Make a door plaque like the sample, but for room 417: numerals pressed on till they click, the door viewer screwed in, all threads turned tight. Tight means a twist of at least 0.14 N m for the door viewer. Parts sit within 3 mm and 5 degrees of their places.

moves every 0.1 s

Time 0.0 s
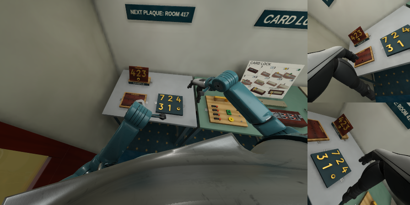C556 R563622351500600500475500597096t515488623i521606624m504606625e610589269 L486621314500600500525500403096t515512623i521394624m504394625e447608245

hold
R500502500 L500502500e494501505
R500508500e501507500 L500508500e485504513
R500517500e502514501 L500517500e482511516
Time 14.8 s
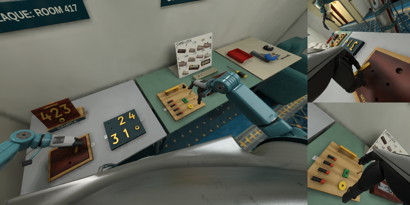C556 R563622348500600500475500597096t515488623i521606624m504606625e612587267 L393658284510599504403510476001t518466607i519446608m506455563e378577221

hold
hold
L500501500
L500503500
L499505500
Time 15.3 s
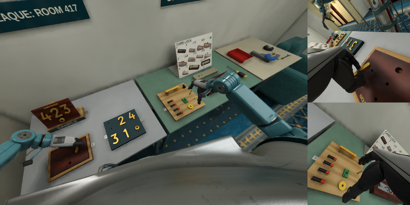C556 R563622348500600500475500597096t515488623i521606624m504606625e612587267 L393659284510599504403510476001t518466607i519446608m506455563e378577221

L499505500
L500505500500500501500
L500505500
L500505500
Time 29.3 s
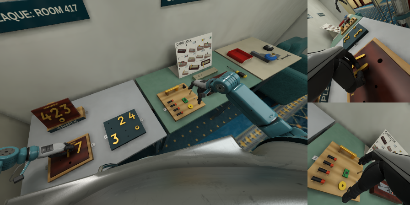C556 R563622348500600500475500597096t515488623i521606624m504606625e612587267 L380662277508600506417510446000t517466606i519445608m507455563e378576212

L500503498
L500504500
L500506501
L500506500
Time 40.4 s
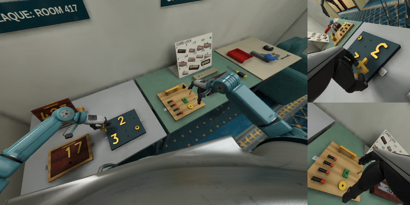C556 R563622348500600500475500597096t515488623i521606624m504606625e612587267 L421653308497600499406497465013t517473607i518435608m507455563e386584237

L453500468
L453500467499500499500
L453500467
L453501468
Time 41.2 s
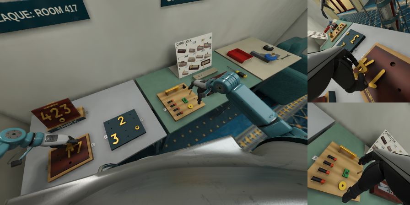C556 R563622348500600500475500597096t515488623i521606624m504606625e612587267 L382654281498600498406498466013t517473607i518435608m507455563e376572218

L457506470e496494496
L466508477
L477510483
L488507492
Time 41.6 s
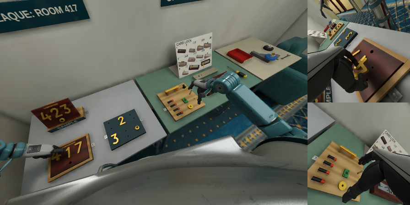C556 R563622348500600500475500597096t515488623i521606624m504606625e612587267 L368657272499600499406498466013t517473607i518435608m507455563e375572217

hold
L500500500
hold
hold
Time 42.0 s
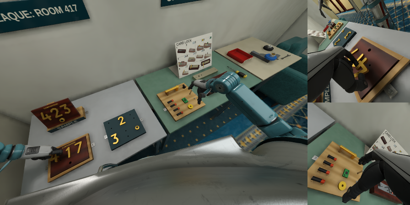C556 R563622348500600500475500597096t515488623i521606624m504606625e612587267 L366658271498600498406498466013t517473607i518435608m507455563e375572217

L500501500
L499503499
L499505499
L499505499
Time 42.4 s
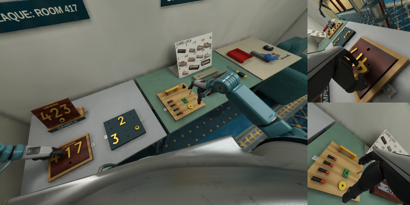C556 R563622348500600500475500597096t515488623i521606624m504606625e612587267 L366659270498600498406498466013t517473607i518435608m507455563e376573218

L499505499
L500505500
L500506500
L500505500
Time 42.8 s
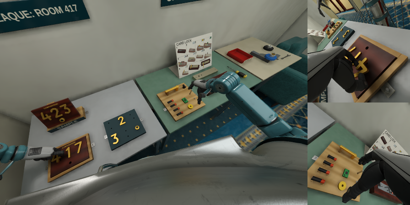C556 R563622348500600500475500597096t515488623i521606624m504606625e612587267 L366662270498600498406498466013t517473607i518435608m507455563e377574219

L501504500
L502503502
L501502501
L499502500
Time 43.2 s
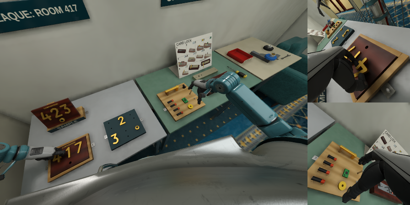C556 R563622348500600500475500597096t515488623i521606624m504606625e612587267 L366663271498600498406498466013t517473607i518435608m507455563e377575220

L499503499500500499500
L500504500
L500505500
L500506500
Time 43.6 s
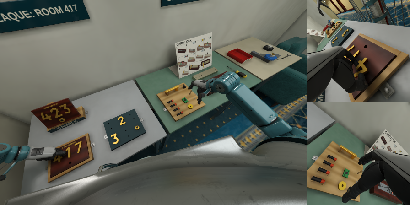C556 R563622348500600500475500597096t515488623i521606624m504606625e612587267 L366664270499600498406499466013t517473606i518434608m507455563e378577221

L501506500
L500500500
hold
L500500500
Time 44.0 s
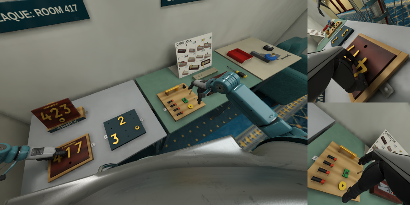C556 R563622348500600500475500597096t515488623i521606624m504606625e612587267 L366664270499600498406498466013t517473607i518434608m507455563e378577221

hold
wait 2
Lt500495498i501507497
L500499500t500499500i500501500
Lt500501500i500499500
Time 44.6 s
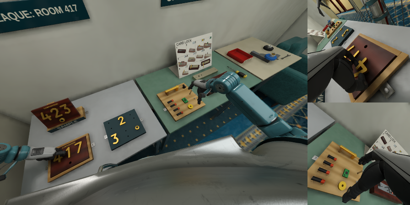C556 R563622348500600500475500597096t515488623i521606624m504606625e612587267 L366664270499600498406498466013t517473607i518434608m507455563e378577221

L500497500t500502500i500498500
L500496500t500503500i500498500
L499495500t500503500i500498500
L499496499i499497500m500501503
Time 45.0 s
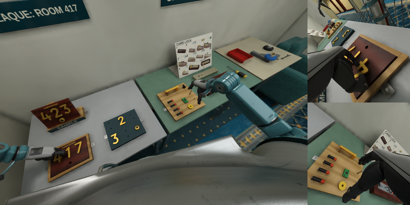C556 R563622348500600500475500597096t515488623i521606624m504606625e612587267 L366662270499600498406498466018t517477607i518431608m507455563e377576220

L498496497i499498499m500500506
L497497496m500500506
L496497496501500499500m500500506
L496498496m500501505
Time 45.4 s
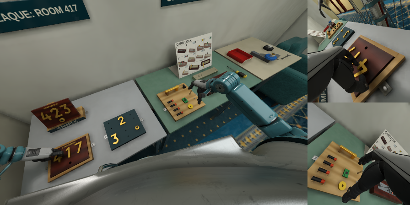C556 R563622348500600500475500597096t515488623i521606624m504606625e612587267 L365661269500600499406499466019t517477607i517430607m507456571e377575219

L496500496
L496501496m500500502
L497501497501500500500
L498502499
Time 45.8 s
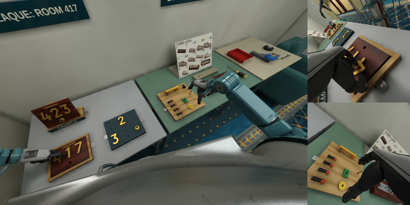C556 R563622348500600500475500597096t515488623i521606624m504606625e612587267 L363661268500600500406500466019t517477607i517430607m507456574e377575218

L499503499
L500505500
L500506500
L500506500
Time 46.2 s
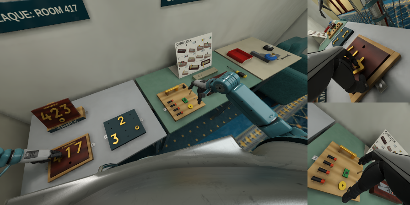C556 R563622348500600500475500597096t515488623i521606624m504606625e612587268 L363663268500600500406500466019t517477607i517431606m507456574e377576219

L499508500
L499509499i499498503
L499511499
L499512499
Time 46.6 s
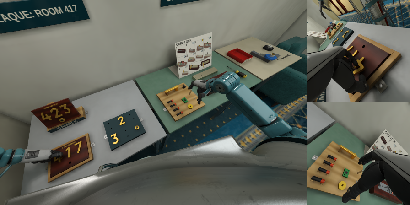C556 R563622348500600500475500597096t515488623i521606624m504606625e612587268 L363663268501600501406501466018t517477607i518431604m507456574e378577221

L499514499i499497505
L498516499i498496506
L498518498i498495507
L498501500499500501500i498495508
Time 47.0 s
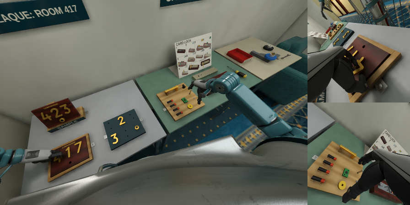C556 R563622348500600500475500597096t515488623i521606624m504606625e611587268 L363664268502600501406503466018t517477607i518432604m507456574e378578223

Li498494509
Li498494507
hold
Li498494504
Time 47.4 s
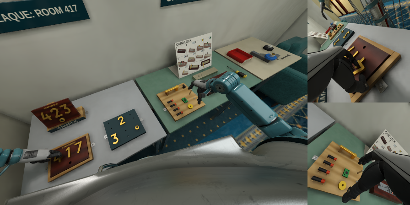C556 R563622348500600500475500597096t515488623i521606624m504606625e612587268 L363662268502600501406502466019t517477607i517431609m507456574e377577221

L500507501
L502503501499500502500i498493503
L508496503
L520490508500499502500t499503500i498489502
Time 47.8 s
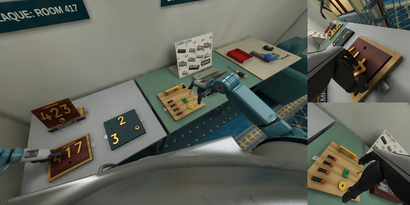C556 R563622348500600500475500597096t515488623i521606624m504606625e612587268 L364661268501600500406501466020t517477607i516428611m507456574e377575219

L534486514500498501500i498491500
L544485517500498501500i500500497
L549489519500498500500i501505496
L551493520500498500500
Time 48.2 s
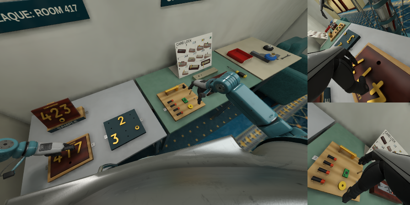C556 R563622348500600500475500597096t515488623i521606624m504606625e612587268 L383656276499600499407499463025t516480607i516424608m507456574e375571212

L551495521500498500500e500501503
L551496520500498499500
L551497520500498499500
L551498520500498500500
